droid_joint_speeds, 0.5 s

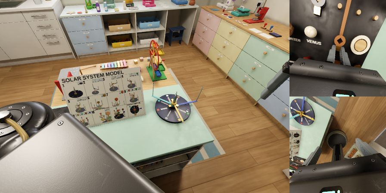R joints 155 10 -133 109 -41 52 -172, 441 -120 471, 0 0 -100, 0 -100 0, 110. L joints 82 138 -140 118 -26 -20 -74, -25 593 24, 11 13 -99, 78 -62 0, 15. Torso joints 750. Base. Head 36 48. Camera 114 47 685, 54 39 -74, 59 -81 0

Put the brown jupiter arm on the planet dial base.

[0.00, 0.00, 0.00, 0.00, 0.00, 0.00, 0.00, 0.00, -0.41, -0.01, 0.41, 0.24, -0.05, 0.18, -0.34, 0.94, -0.001, 0.000, 0.000, 0.000, 0.00, 0.00]
